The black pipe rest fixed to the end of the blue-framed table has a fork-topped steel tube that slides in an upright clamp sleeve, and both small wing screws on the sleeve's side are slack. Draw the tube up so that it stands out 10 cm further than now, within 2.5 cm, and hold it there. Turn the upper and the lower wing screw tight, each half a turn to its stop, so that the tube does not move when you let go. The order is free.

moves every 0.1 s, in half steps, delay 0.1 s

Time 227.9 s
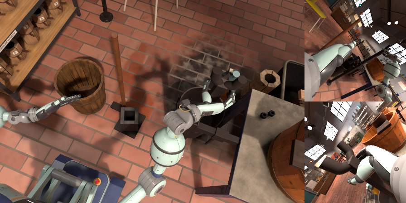C567 R569665338537509592593500463070t515508624i521592625m504593625r488592621e512731258 L421729328588500453453498412028t555396575i526360601m505346602r482355597e287723315

R505496513t500505500i500495500m500495500r500495500
R502494506i500495500m500495500r500495500
R500494500t500503500i500495500m500495500r500495500
R499496498t500503500i500495500m500495500r500495500
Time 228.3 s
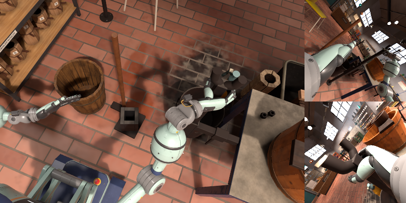C567 R570664341537508592593500463058t515513624i521586625m504587625r487586621e511728259 L421729328588500453453498412028t555396575i526360601m505346602r482355597e287723315

R499496498t500503500i500495500m500495500r500495500
R498496496t500503500i500495500m500495500r500495500
R498496496t500503500i500495500m500495500r500495500
R498496496t500503500i500495500m500495500r500495500
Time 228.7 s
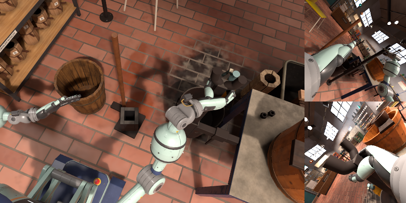C567 R570664342537508592593499463049t515517624i521580625m504581625r487580621e511727260 L421729328588500453453498412028t555396575i526360601m505346602r482355597e287723315

Rt500503500i500495500m500495500r500495500
R498496496t500503500i500495500m500495500r500495500
R498496496t500503500i500498500m500495500r500495500
Rt500503500i500501500m500495500r500495500
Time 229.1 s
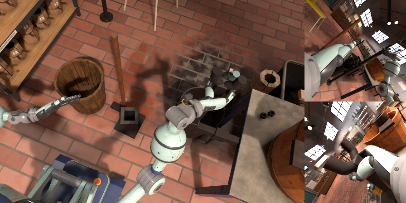C567 R571664341537508592593500463039t515520624i521574625m504575625r487574621e511727260 L421729328588500453453498412028t555396575i526360601m505346602r482355597e287723315

R497494497t500503500m500495500r500501500
Rt500503500m500495500r500501500
R497494497t500503500m500495500
Rt500503500m500495500
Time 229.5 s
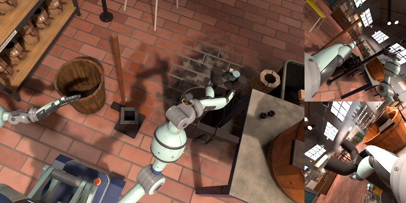C567 R571663342537508592593500463034t515523624i521576625m504569625r487574622e511727260 L421729328588500453453498412028t555396575i526360601m505346602r482355597e287723315

Rt500503500m500495500
Rt500503500m500500499
Rt500503500m500501500
Rt500506499i500495499m500497499r500499500
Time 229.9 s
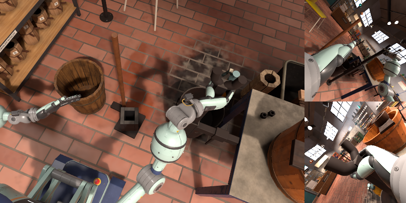C567 R571663342537508592593500463030t515526624i521576625m504567625r487574622e511727260 L421729328588500453453498412028t555396575i526360601m505346602r482355597e287723315

Rt502519494i500487497m500491497r500497499
R496496495t503531487i500479495m500487495r501495499
Rt504533485m501488495r501494499
Rm501489496r500494499
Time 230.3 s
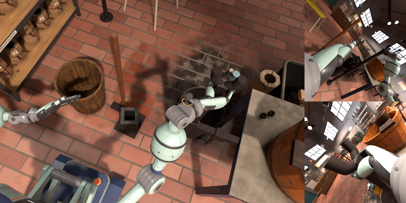C567 R571663342537508593593500463019t516532623i520568623m504563624r488573621e511727260 L422729328588500453453498412028t555396575i526360601m505346602r482355597e287723315

Rt502529488r500494499
R496490486r500493499
R496488486
R496478486
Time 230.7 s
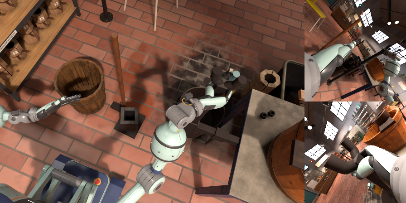C567 R571664343537508593593500463016t517533622i520567623m505561624r488571621e511727260 L422729328588500453453498412028t555396575i526360601m505346602r482355597e287723315

R496468486
R496466486
Rt504529487i501487497
hold
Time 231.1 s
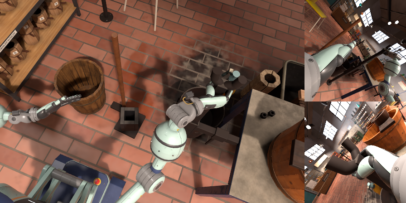C567 R571663343537509592593502463015t514533622i519566623m505560623r488569621e510725261 L422729328588500453453498412028t555396575i526360601m505346602r482355597e287723315

R494470485498500496500
hold
hold
R494466485
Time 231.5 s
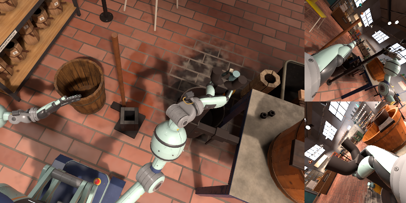C567 R571663343537508592593502463015t514533622i519566623m505560623r488569621e510725261 L422729328588500453453498412028t555396575i526360601m505346602r482355597e287723315

R494462485
R494462485
hold
hold
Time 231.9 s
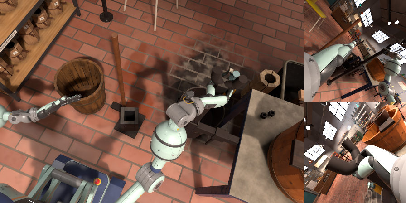C567 R571662343537508592593502463014t513533622i519566623m505559623r488569621e510724261 L422729328588500453453498412028t555396575i526360601m505346602r482355597e287723315

R493462483
hold
hold
hold
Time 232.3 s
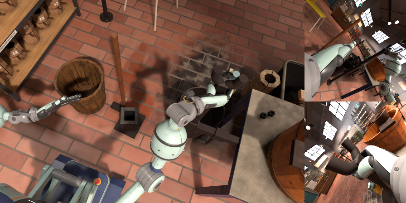C567 R571661343537508592593502463015t513533622i519566623m505560623r488569621e509724261 L422729328588500453453498412028t555396575i526360601m505346602r482355597e287723315

R493464483
R494460485
R494458485
R493458483
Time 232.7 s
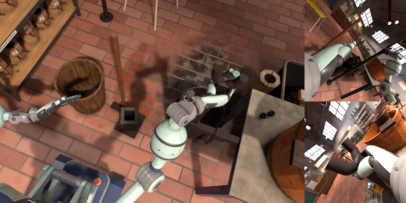C567 R571660343537508592593502462014t513533622i519566623m505559623r488569621e509723261 L422729328588500453453498412028t555396575i526360601m505346602r482355597e287723315

R493460483
R493460483
R494460485
R494460485
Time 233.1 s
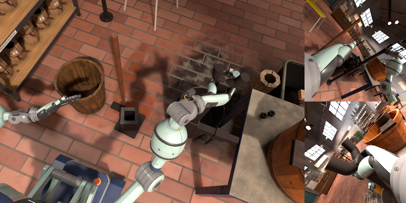C567 R571658343537508592593502462014t513533622i519566623m505559623r488569621e509721262 L422729328588500453453498412028t555396575i526360601m505346602r482355597e287723315

hold
hold
hold
R494468485
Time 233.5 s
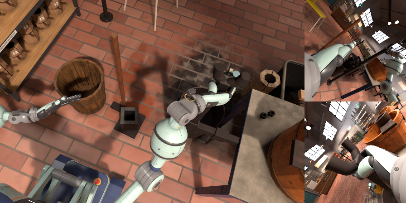C567 R571657343537508592593502462014t513533622i519565623m505559623r488569621e508720262 L422729328588500453453498412028t555396575i526360601m505346602r482355597e287723315

R494466485
R494464485
hold
hold
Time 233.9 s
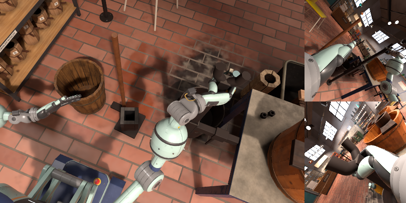C567 R571656343537508592593502462014t513533622i519565623m505559623r488569621e508719262 L422729328588500453453498412028t555396575i526360601m505346602r482355597e287723315

hold
R494472485
R493476483
R494480485
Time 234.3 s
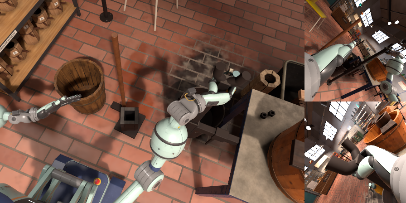C567 R571656343537508592593502462014t514533622i519566623m505559623r488569621e508719262 L422729328588500453453498412028t555396575i526360601m505346602r482355597e287723315

R494484485
R494484485
R494484485
R494484485
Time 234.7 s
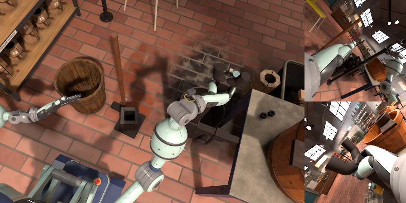C567 R571657343537508592593502463014t514533622i519566623m505559623r488569621e509720262 L422729328588500453453498412028t555396575i526360601m505346602r482355597e287723315

R494484485
hold
hold
hold
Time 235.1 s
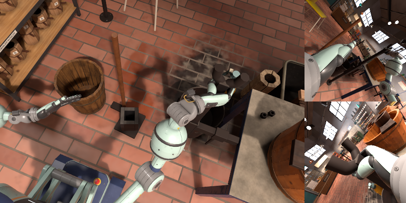C567 R571659343537508592593502463014t514533622i519566623m505559623r488569621e509722262 L422729328588500453453498412028t555396575i526360601m505346602r482355597e287723315

R493482483
R493488483
R494490485
R494488485
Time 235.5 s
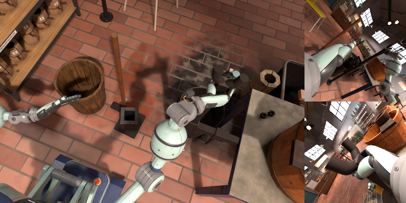C567 R571660343537508593593502463014t514533622i519566623m505559623r488569621e509723261 L422729328588500453453498412028t555396575i526360601m505346602r482355597e287723315

R493488483
R493488483
R493486483
R493484483
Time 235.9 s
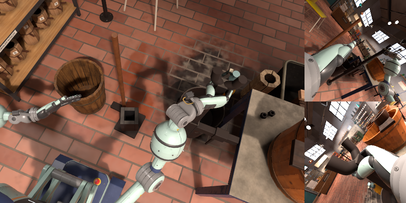C567 R571663343537508593593502463014t514533622i519566623m505559623r488569621e510725261 L422729328588500453453498412028t555396575i526360601m505346602r482355597e287723315

R493484483
hold
R494484485
hold
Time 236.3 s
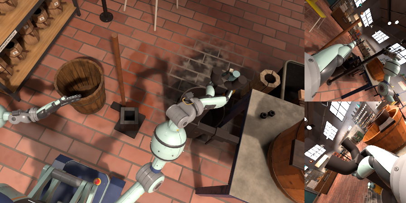C567 R571663343537508593593501463014t515533622i519566623m505559623r488569621e510726261 L422729328588500453453498412028t555396575i526360601m505346602r482355597e287723315

hold
R494494485t502515495i501494499m500497499r500497499
R494496485t499500500i500499500m500499500r500499500
R496500484t499500500i500501500m500501500r500501500
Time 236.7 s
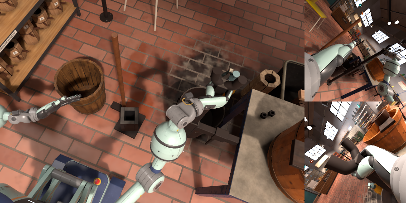C567 R571663343537507593593501463016t516533622i520566623m505560624r488569621e510727261 L422729328588500453453498412028t555396575i526360601m505346602r482355597e287723315

R495504483t499500500
R491508480t499501499m500500499r500501500e507510495
R490510472t499500499i500500499m500499499
R482508453t499496499i499503500m500502498r500503499
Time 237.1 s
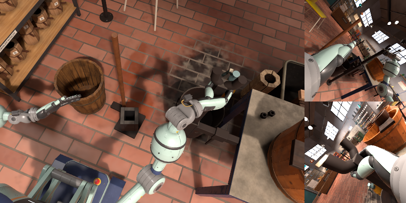C567 R570665342536508593593500463024t515529623i520570624m505566625r488574622e511728260 L422729328588500453453498412028t555396575i526360601m505346602r482355597e287723315

R472502434t499491500i500509501m499508498r500506499
R464498415t500487500i501513501m499509496r500508499
R463502418t500483501i502519501m499513498r500511500
R470506430m499515499r500511500
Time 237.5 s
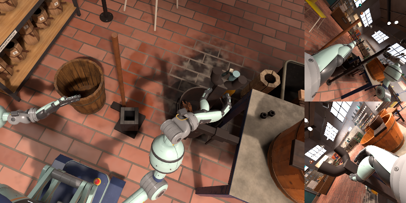C567 R565666329537508593593500463048t515517623i520583625m504578624r488581621e514735255 L421729327588500453453498412028t555396575i526360601m505346602r482355597e287724315

R474502439497500499500t500489501i501510501m500511501r500511500e515518474
R471490458495500493500t500491500i500508500m500508501r500511500
R468482477490498487500m500505501r500507500
R460476489483496481500i500502500r500503500
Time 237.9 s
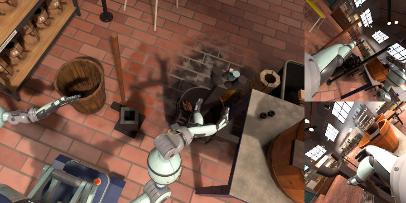C567 R559666318537509592593496463078t515502624i521598625m504592625r488595622e518739249 L421729328588500453453498412028t555396575i526360601m505346602r482355597e287724315

R451472488476494475500i500499500r500499500
R448476490473494472500i500498500
R450486495471496473500i500497500
R455496502472496475500i500498500
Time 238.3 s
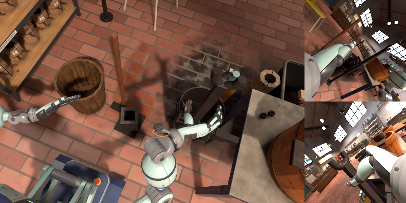C567 R550662316537517591591474468081t514500624i521597625m504594625r488595622e520736247 L421729328588500453453498412028t555396575i526360601m505346602r482355597e287724315

R459502506470496476500i500498500
R463508509471498478500i500498500
R466512512469498478500e504492494
R470518517467498479500e504494494
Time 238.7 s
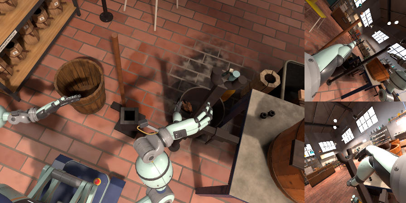C567 R542664318540530587585453477080t514500624i521595625m504594625r488595622e521734245 L421729328588500453453498412028t555396575i526360601m505346602r482355597e287724315

R475522517467500479500
R478528520467500479500
R482532523466500482500
R485536526466500482500
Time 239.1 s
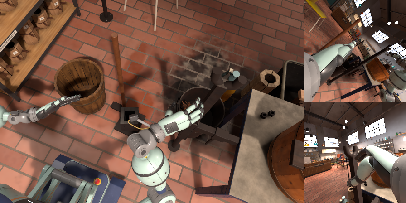C567 R537670322546543578576436490079t514500624i521594625m504594625r488595622e522732244 L421729328588500453453498412028t555396575i526360601m505346602r482355597e287724315

R485538526467502484500
R488542527467502484500
R490544528465502484500
R495548528465502484500
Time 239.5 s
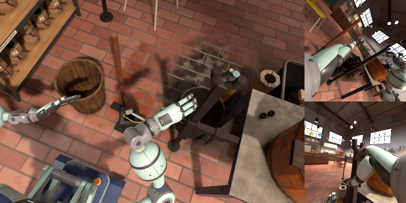C567 R535679328554554565567426506079t514500624i521594625m504594625r488595622e521732245 L421729328588500453453498412028t555396575i526360601m505346602r482355597e287724315

R495550528465502484500
R496552528465502484500e495504509
R498552527463502485500
R500554526464502487500
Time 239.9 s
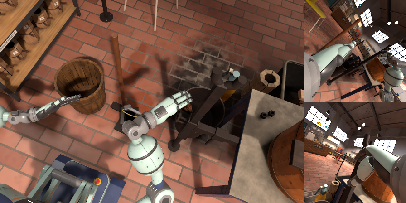C567 R534690334562562549558422524079t514500624i521594625m504594625r488595622e520732246 L421729328588500453453498412028t555396575i526360601m505346602r482355597e287724315

R500558526466502486500
R502560525466502486500
R504560524463502485500
R503560523463502485500
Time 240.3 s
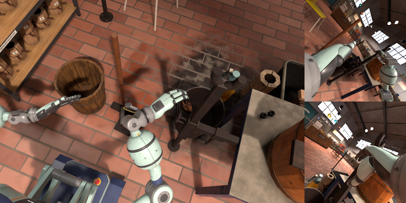C567 R535702339569565531551425542079t514500624i521594625m504594625r488595622e519734248 L421729328588500453453498412028t555396575i526360601m505346602r482355597e287724315

R502562521466504486500
R504564520466504486500e485510521
R505564517464504487500e485508521
R506562515464502487500e485508521
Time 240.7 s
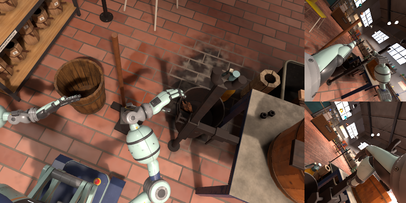C567 R536716343577562512545433559079t514500624i521594625m504594625r488595622e517735250 L421729328588500453453498412028t555396575i526360601m505346602r482355597e287723315

R506564515466502486500
R508564514465504484500
R507564512465504484500
R506562508466504486500
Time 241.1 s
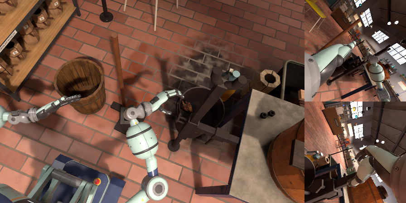C567 R538729346584554495540445573079t514500624i521594625m504594625r488595622e515737253 L421729328588500453453498412028t555396575i526360601m505346602r482355597e287723315

R507562506466502486500
R509562505465502484500
R508562503465504484500
R507560501465504484500e478514525
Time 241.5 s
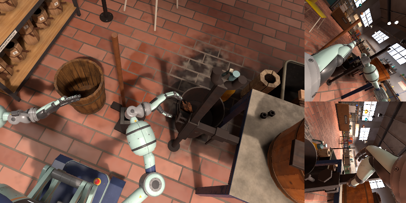C567 R541742348589541480537461584079t514500624i521594625m504594625r488595622e513741256 L421729328588500453453498412028t555396575i526360601m505346602r482355597e287723315

R507558501465504484500
R510556498465504484500
R507556497467502484500
R507554495467502484500
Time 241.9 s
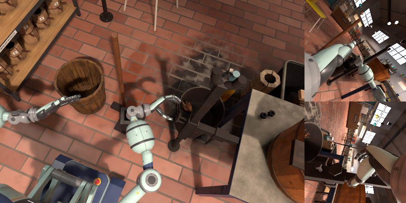C567 R543754348592524469536479591079t514500624i521594625m504594625r488595622e510743259 L421729328588500453453498412028t555396575i526360601m505346602r482355597e287724315

R508552494466502482500
R508546494469502483500
R506540493472502486500
R504528494480502489500
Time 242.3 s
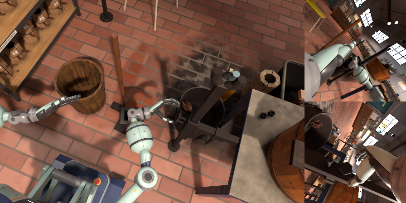C567 R545764347593504464536495593079t514500624i521594625m504594625r488595622e507748261 L421729328588500453453498412028t555396575i526360601m505346602r482355597e287723315

R502518495486502493500
R500508496
R498500496497500499500
R498498496
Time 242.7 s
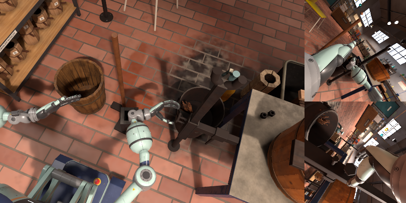C567 R545767347593496463538501593079t514500624i521594625m504594625r488595622e505750262 L421729328588500453453498412028t555396575i526360601m505346602r482355597e287723315

hold
hold
hold
R499498498
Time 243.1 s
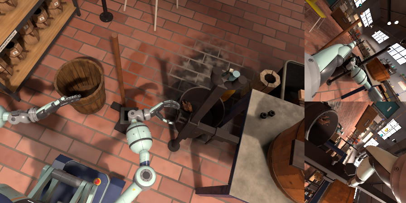C567 R545767347593496463537502593079t514500624i521594625m504594625r488595622e505750262 L421729328588500453453498412028t555396575i526360601m505346602r482355597e287724315

hold
R499500498
hold
R499498498
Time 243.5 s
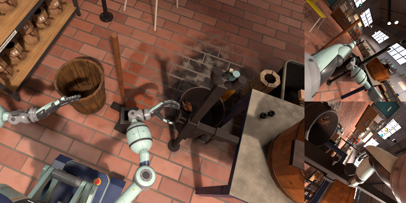C567 R545768347593496463537502593079t514500624i521594625m504594625r488595622e505750262 L421729328588500453453498412028t555396575i526360601m505346602r482355597e287724315

hold
Rt501499500i500501500m500499500
Rt501497500i499504500m500488499r500492500
Rt501493500i497508500m501462482r500467491
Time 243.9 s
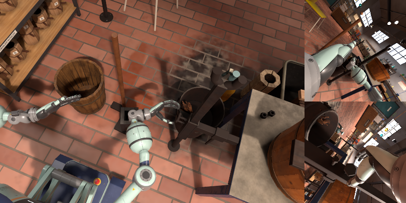C567 R545768347593496463537502593080t515499624i521595625m504594625r488595622e505750262 L421729328588500453453498412028t555396575i526360601m505346602r482355597e287724315

Rt500490500i495509499m502454463r501449468
Rt500491499i496507498m502466456r502456451
Ri497503499m501485470r502479457
Rm501496488r501495475
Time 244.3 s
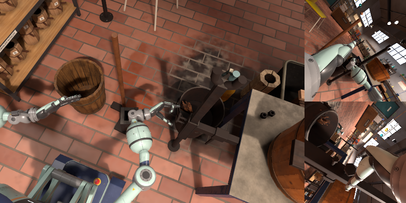C567 R545768347593496463537502593071t515489623i516604624m506546585r489541583e505750262 L421729328588500453453498412028t555396575i526360601m505346602r482355597e287724315

Rm500498493
Rr500500496
R504498494t500503501i500497501r500500498
R509498492t500507502i500493502m500500499
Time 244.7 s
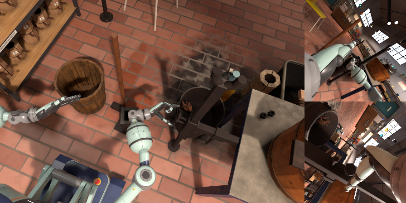C567 R545768347593496463537502593072t515488623i515605624m506543575r490540567e505750262 L421729328588500453453498412028t555396575i526360601m505346602r482355597e287724315

R515498489t500510501i500490501
R516498491t500511501i500489501
R516496491t500511500i500490500
R513496490t500510500i500490500e494498507
